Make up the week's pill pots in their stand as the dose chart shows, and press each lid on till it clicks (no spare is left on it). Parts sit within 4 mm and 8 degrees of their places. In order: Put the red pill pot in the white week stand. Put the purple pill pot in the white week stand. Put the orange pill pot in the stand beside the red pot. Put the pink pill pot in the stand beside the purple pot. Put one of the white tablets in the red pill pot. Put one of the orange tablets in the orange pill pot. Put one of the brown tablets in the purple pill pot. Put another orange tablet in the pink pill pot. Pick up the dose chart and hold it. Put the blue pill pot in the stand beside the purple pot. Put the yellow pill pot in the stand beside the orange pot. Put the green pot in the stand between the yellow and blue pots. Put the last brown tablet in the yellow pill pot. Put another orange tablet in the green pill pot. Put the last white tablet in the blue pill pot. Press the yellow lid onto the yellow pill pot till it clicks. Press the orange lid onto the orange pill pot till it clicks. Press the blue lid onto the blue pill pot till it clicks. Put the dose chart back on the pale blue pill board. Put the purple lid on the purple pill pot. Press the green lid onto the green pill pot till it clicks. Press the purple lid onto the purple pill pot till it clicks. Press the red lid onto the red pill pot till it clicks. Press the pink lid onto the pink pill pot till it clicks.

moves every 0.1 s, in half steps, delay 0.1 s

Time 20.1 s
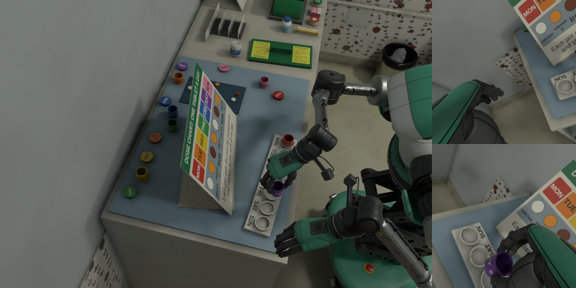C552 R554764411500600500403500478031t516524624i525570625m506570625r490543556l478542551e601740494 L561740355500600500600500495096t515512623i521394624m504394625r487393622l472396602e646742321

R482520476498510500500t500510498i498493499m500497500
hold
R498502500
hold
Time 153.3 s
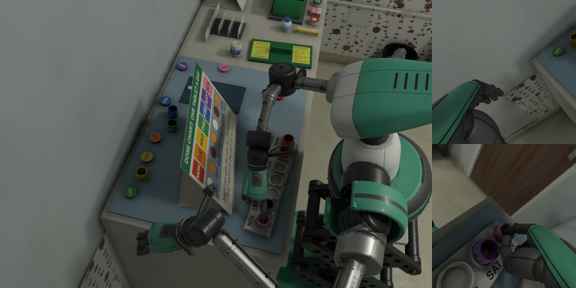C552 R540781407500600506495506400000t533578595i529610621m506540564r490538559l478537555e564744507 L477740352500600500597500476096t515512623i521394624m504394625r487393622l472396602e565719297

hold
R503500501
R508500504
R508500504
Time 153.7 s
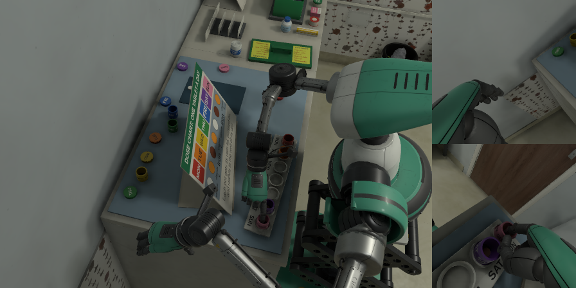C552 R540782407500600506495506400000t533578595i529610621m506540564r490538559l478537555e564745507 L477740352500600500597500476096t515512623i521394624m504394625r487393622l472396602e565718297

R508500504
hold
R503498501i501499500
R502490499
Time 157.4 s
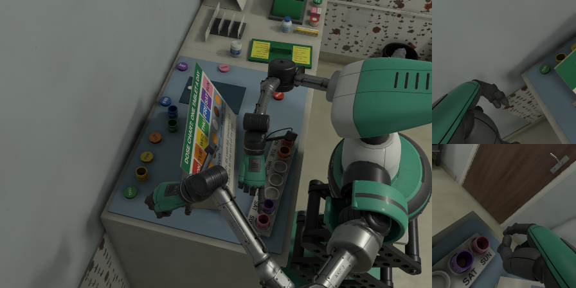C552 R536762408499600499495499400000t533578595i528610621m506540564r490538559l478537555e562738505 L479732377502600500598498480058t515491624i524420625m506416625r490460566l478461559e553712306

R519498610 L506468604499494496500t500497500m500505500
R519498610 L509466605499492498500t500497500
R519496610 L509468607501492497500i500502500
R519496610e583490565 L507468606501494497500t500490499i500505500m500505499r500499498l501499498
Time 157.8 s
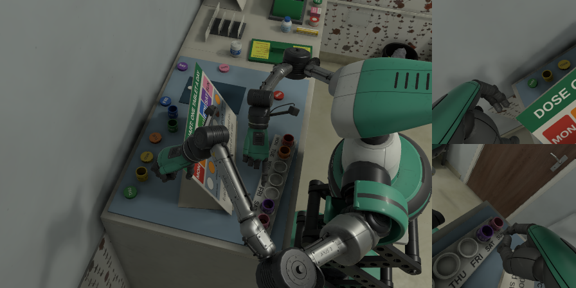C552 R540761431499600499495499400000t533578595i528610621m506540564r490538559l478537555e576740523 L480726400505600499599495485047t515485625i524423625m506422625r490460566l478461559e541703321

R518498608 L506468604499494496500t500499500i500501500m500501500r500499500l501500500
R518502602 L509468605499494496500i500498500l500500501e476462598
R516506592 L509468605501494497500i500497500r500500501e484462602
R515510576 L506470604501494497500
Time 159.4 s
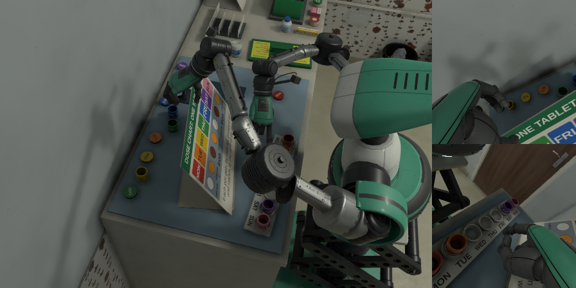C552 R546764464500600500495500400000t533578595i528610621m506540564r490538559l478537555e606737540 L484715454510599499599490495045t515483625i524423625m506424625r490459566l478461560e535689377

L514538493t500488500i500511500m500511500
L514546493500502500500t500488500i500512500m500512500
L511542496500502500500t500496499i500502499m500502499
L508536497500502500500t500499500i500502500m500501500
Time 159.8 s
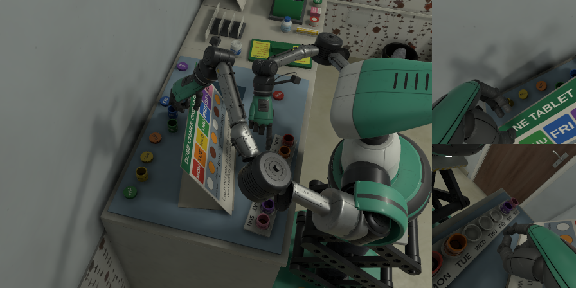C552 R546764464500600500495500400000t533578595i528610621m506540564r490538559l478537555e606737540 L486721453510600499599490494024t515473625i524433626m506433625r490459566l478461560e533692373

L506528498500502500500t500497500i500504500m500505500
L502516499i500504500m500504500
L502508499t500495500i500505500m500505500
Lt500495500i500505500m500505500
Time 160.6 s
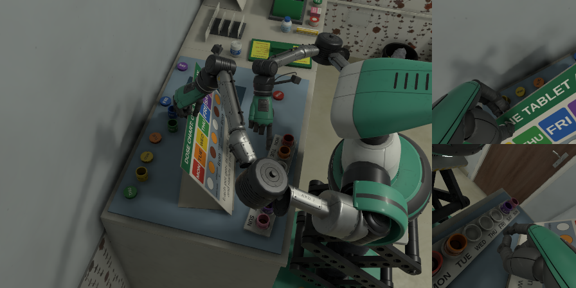C552 R546764464500600500495500400000t533578595i528610621m506540564r490538559l478537555e606737540 L487728452510600499599490493006t515465625i524443626m506444625r490459566l478461560e531694370

Li500506500m500505500
Lt500494498i499501499m500501499
Lt501489497i499502498m500502498r500500498l501499498
Lt501484495i498504497m500504497r500500497
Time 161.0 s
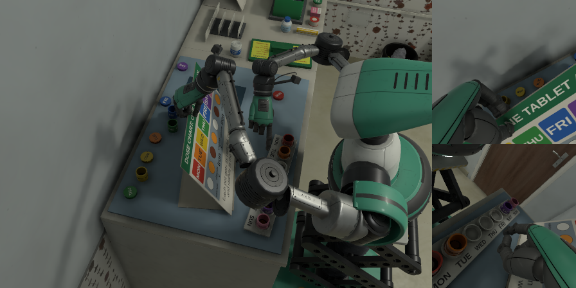C552 R546764464500600500495500400000t533578595i528610621m506540564r490538559l478537555e606737540 L487728452510600499599490493002t515464624i523448625m506448625r490459566l478461560e531694370

Lm500505497l501500497
Li499506498m499506497r500500497l500500498
Lr500500497l500500498
Lr500500497l500500498
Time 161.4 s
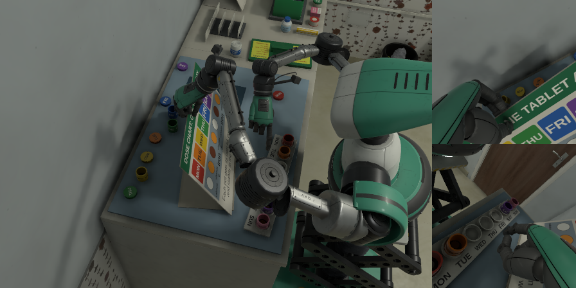C552 R546764464500600500495500400000t533578595i528610621m506540564r490538559l478537555e606737540 L487728452510600499599490493000t515462624i523447625m506447625r490459562l479460556e531694370

Lr500500497l501499498
hold
L498500501r500499497l500499498
hold
hold
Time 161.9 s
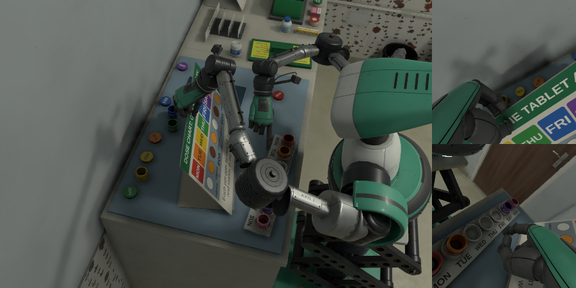C552 R546764464500600500495500400000t533578595i528610621m506540564r490538559l478537555e606737540 L487728452510600499599490493000t515462624i524447625m506447625r491459559l479459554e531694370

Lr499499498l500499498
hold
R502488512 L506496500501500502500
R507468530 L515490499500500506500
R511448547 L529482498500500513500
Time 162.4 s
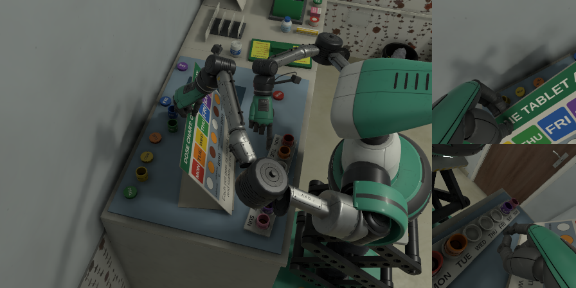C552 R546763464500600500495500400000t533578595i528610621m506540564r490538559l478537555e606736540 L487728452510600499599490493000t515462624i524447625m506447625r490458556l478458551e531694370

R516436560 L545474496502500518500e512472474
R518432566 L558468496502500523500
R516432569501500497500 L566466495501500527500
R516440569 L569470496501500527500
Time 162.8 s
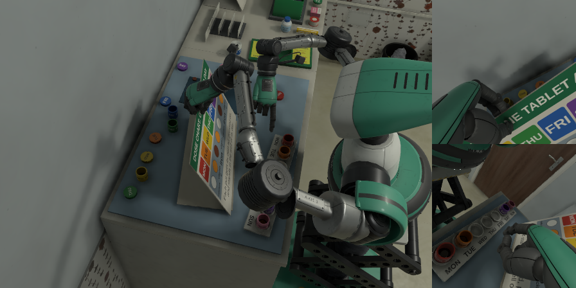C552 R549750476499600499495499400000t533578595i528610621m506540564r490538559l478537555e613731542 L495724452497600500600503493000t515462624i524447625m506447625r490458556l478458551e533689366

R516452567 L569474496501500525500
R514470563 L554474495501498519500
R514490557 L529466498e516476496
R511502541 L508454499501500502500
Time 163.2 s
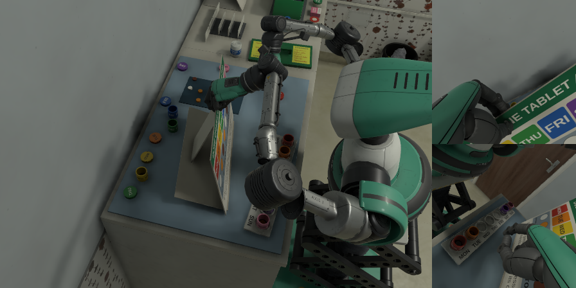C552 R552740490500600499495499400000t533578595i528610621m506540564r490538559l478537555e619727543 L508718451479598501598521493000t515462624i524447625m506447625r490458556l478458551e537684363

L500442500
R501502504 L498434494
L496424484
L493434462500502500500
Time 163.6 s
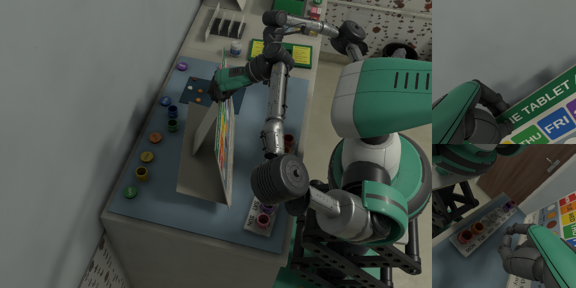C552 R554741495500600499495499400000t533578595i528610621m506540564r490538559l478537555e623727543 L509707451478598502597522494000t515462624i524447625m506447625r490458556l478458551e539680364

L487456436500504500500e507494444
L480480416500504500500e505506420
L479494408499506498500e502518412
R499498498 L479500408499506498500e504526411
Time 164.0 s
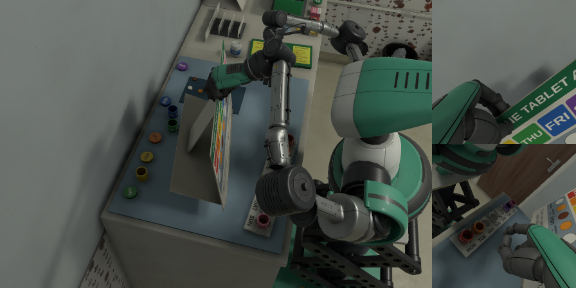C552 R554741496500600500495500400000t533578595i528610621m506540564r490538559l478537555e623726543 L507698442479598502597522492000t515462624i524447625m506447625r490458556l478458551e541679353

L480500411499508498500e509530414
Re500496500 L482502411499508498500e512534417
L482502409499508498500e517538417
L480500409499510498500e522538422
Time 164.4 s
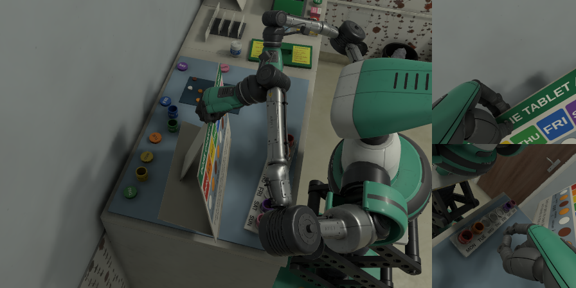C552 R554741495500600500495500400000t533578595i528610621m506540564r490538559l478537555e623726543 L502699422480598503597520487000t515462624i524447625m506447625r490458556l478458551e542686334

L480500409499510498500e525542427
L480500409499510498500e530540431
L480500409499510498500
L480500409499510498500
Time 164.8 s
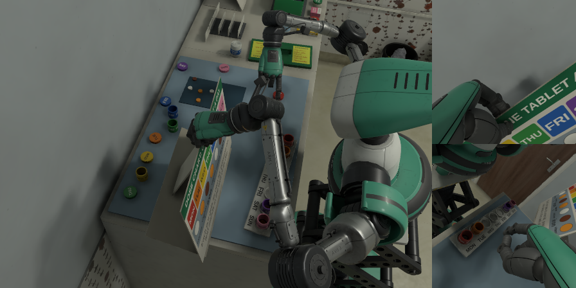C552 R554741495500600500495500400000t533578595i528610621m506540564r490538559l478537555e623726543 L498699403481598504596519480000t515462624i524447625m506447625r490458556l478458551e548694318

L480500409499510498500
L480502411499510496500
L480500411499510498500
L480500409499508498500
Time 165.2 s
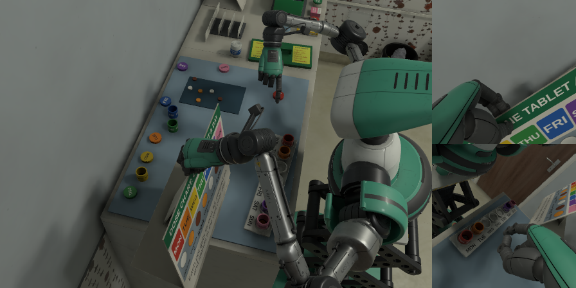C552 R554741495500600500495500400000t533578595i528610621m506540564r490538559l478537555e623726543 L493700384483598505595518473000t515462624i524447625m506447625r490458556l478458551e555703307

L482500409499508498500
L482500411499510498500
L480500411497508499500
L482500415497508499500e529516481
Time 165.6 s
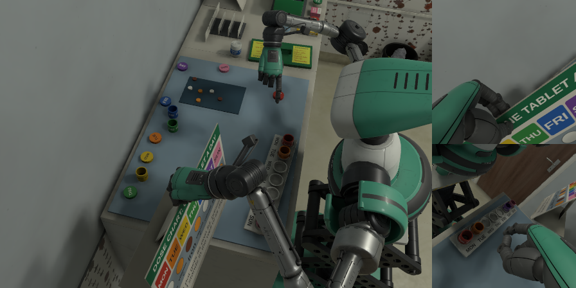C552 R554741495500600500495500400000t533578595i528610621m506540564r490538559l478537555e623726543 L489701363485599506592516465000t515462624i524447625m506447625r490458556l478458551e561710301

L482500421499508498500
L484498427500506500500
L484502433500504500500
L487500441500504500500
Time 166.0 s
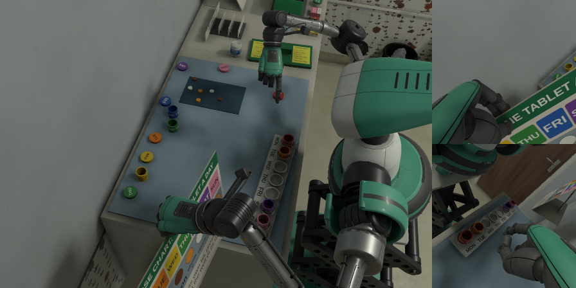C552 R554741495500600500495500400000t533578595i528610621m506540564r490538559l478537555e623726543 L485701347486599506591515460000t515462624i524447625m506448625r490458556l478458551e566713298

L490498448
L492498454
L492500460498502501500
L494498472
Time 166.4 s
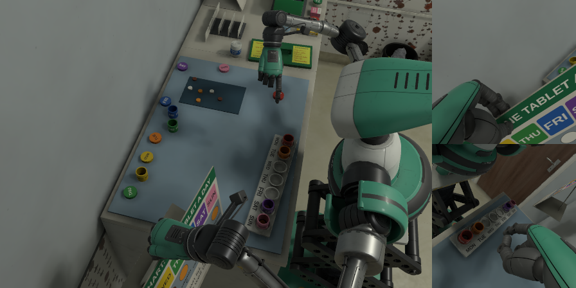C552 R554741495500600500495500400000t533578595i528610621m506540564r490538559l478537555e623726543 L482702335487599507590515458000t515462624i524447625m506447625r490458556l478458551e567714297

L500498487
L501496497
L503496501500500500500
hold
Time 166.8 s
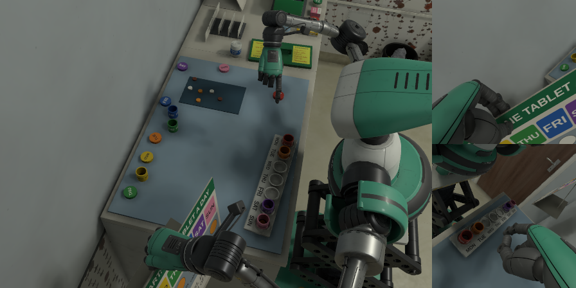C552 R554741495500600500495500400000t533578595i528610621m506540564r490538559l478537555e623726543 L481702330487599506589515457000t515462624i524447625m506448625r490458556l478458551e567714297

Rt500499502i500499500 Lt500487496i499505498m500506497r500499500
Rt498485515i499498501m500499512
Rt493453531i497497503m499510540r500500502l500500501
Rt488427527i496496503m500541556r500500503l500501503
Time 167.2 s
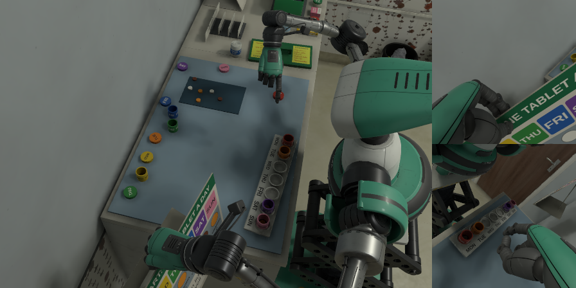C552 R554741495500600500495500400000t533574600i528609621m506539567r490538559l478537555e623726543 L481702330487599506589514457000t515461624i524447625m506447625r490457556l478458551e567714297

Rt486431512m500564544r500502506l501501502
Rt488455498i498498501m502554519l501501504
Rt493479495m502529502
Rl500500501
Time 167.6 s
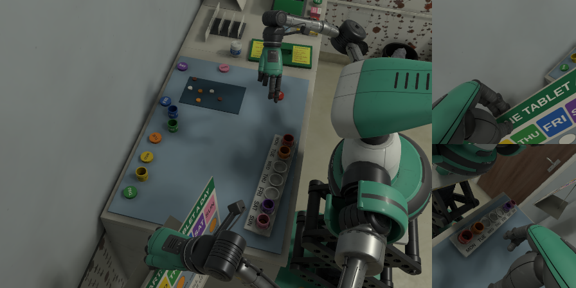C552 R554741495500600500495500400081t520501627i524606624m505589626r490539563l479538557e623726543 L481702330487599506589514457000t514461624i524447625m506447625r490457556l478458551e567714297

Rr500501501l500501501
Rm500501500
R490504502500504500500t500510502i500496501m500495500
R462514506500512500500t500516502i500490501m500490500
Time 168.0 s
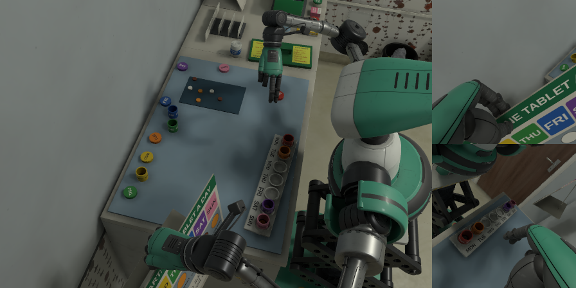C552 R554741495500600500495500400096t515488623i524606624m507606625r490540566l479539560e623726543 L481702330487599506589515457000t514461624i524447625m506447625r490457556l478458551e567714297

R431526508500520500500t500516501i500488501m500488500
R412532511500530500500t500512500i500489500m500488500
R409532512501536502500t500511500i500489500m500488500
R414530510501540502500i500489500m500488500
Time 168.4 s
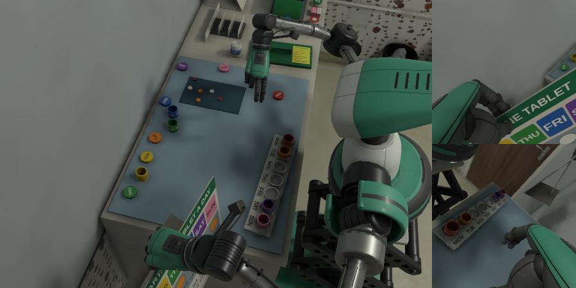C552 R544744496501600499485500401075t515505625i524594626m506594625r490541566l479539560e615729543 L481702330487599506589515457000t514461624i524447625m506447625r490457556l478458551e567714297

R421528510501540502500t500504500i500501500m500499500
R424526508503540501500t500508499i500501500m500499500r500500499l500500499e472504493
R427526510503540503500t500501500i500496500m500496500r500499500
R429524509501540504500i500497500m500495500
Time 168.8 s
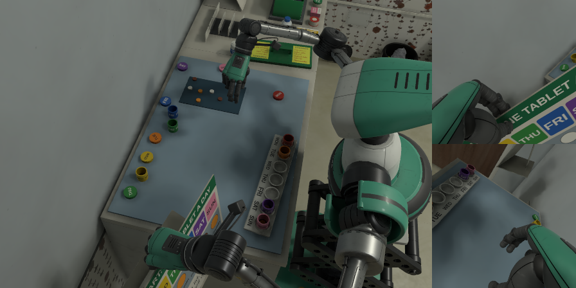C552 R524752499501600500455500411057t515515624i524587626m506585625r490541566l478539560e607732541 L481702330487599506589515457000t514461624i524447625m506447625r490457556l478458551e567714297

R433524508501540502500i500496500m500496500r500500501
R433524508501540502500t500501500i500500499m500499500
R431524508501540502500t500508499i500497499m500497499r500501498l501500499
R431524508501540502500t500499500i500498500m500499500r500500499l501500500
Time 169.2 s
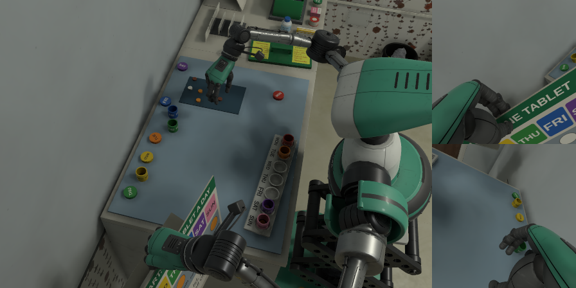C552 R509757501501600500431501427051t515515625i524582626m506580625r490540566l478539559e600733539 L481702330487599506589514457000t514461624i524447625m506447625r490457556l478458551e567714297

R431524508501540504500t500497500
R429524509501540504500m500501500r500500501l500500501
R425526510501540502500
R421528510501540502500e450500474
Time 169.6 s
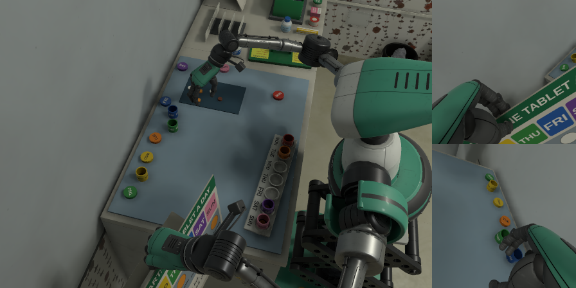C552 R494762502501600500413500450050t515515624i523580625m506579625r490540566l479539559e592735535 L481702330487599506589515457000t514461624i524447625m506447625r490457556l478458551e567714297

R417530511503538501500e445498467
R415528512503536503500e443500459
R418526509501532504500e443500455
R431524508501524502500
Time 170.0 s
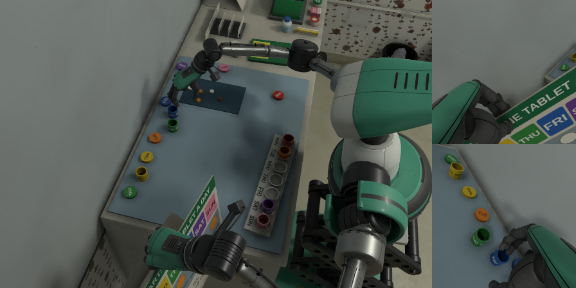C552 R479768504501600500404501472050t515514624i523580625m506579625r490540566l479539560e581736528 L481702330487599506589514457000t514461624i524447625m506447625r490457556l478458551e567714297

R449518506501516502500
R474506503 Lt501487495
R492500503
hold
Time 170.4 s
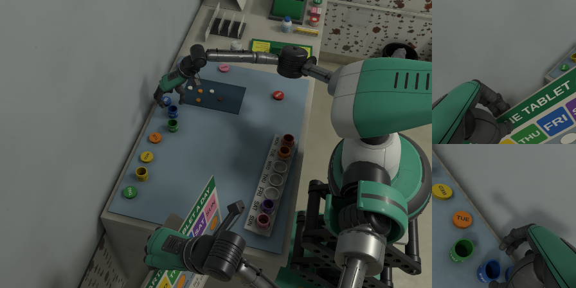C552 R466773505501600500401501487051t515514624i523580625m506579625r490540566l479539560e572735520 L481702330487599506589514457000t515461624i524447625m506447625r490457556l478458551e567714297

hold
hold
R503516501
R503532503
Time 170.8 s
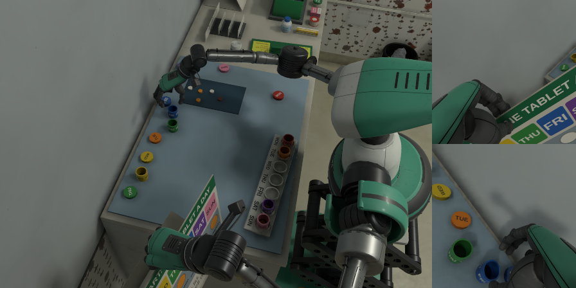C552 R466773506500600500401500487051t515514624i523580625m506579625r490540566l479539560e572735520 L481702330487599506589515457000t515461624i524447625m506447625r490457556l478458551e567714297

R503538503
R503534503
R503530501
R502524499t500503500i500497500m500498500
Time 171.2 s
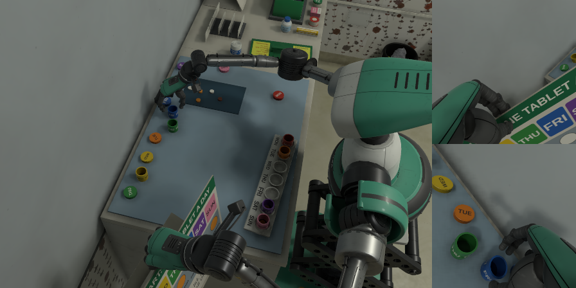C552 R466780506500600500401500487051t515514624i523580625m506579625r490540566l479539560e573739520 L481702330487599506589514457000t515461624i524447625m506447625r490457556l478458551e567714297

R502516499t500509500i500492500m500492500
R500508500t500502500i500498500m500498500
Rt500507499i500497499m500498499r500500499l500500499
Rt500501500i500497500m500498500r499500500l500499500
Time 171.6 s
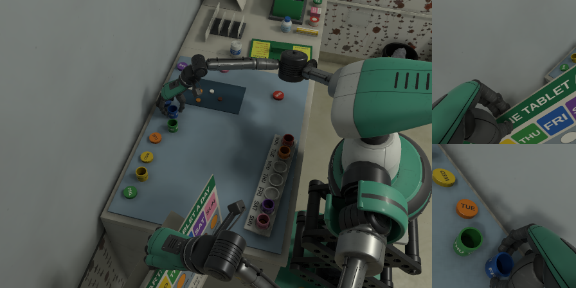C552 R466784506500600500401500487041t515519624i524575626m506574625r490540566l479539560e574740520 L481702330487599506589514457000t515461624i524447625m506447625r490457556l478458551e567714297

Rt500503500i500495500m500496501l500500501
Rt500503500i500496500l500500501
Rt500504500i500496500m500496500
Rt500506499m500497499r501500499l501500499
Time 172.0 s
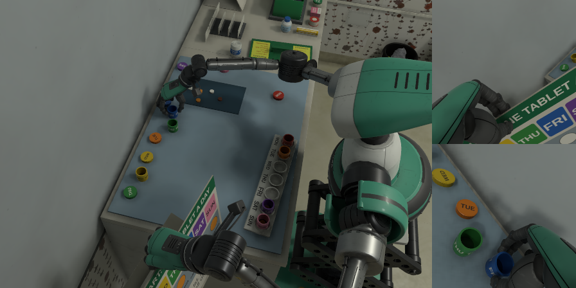C552 R466784506500600500401500487035t515522624i524571625m506572626r489540566l478539560e574740520 L481702330487599506589514457000t515461624i524447625m506447625r490457556l478458551e567714297

Rt501513497i499494499m500495498r501500497l501500497
Rt501517496i499493498m500493497
Rt501515497r500500497l501500497
Rt501516496i499491498m499491498r500500497l501500497
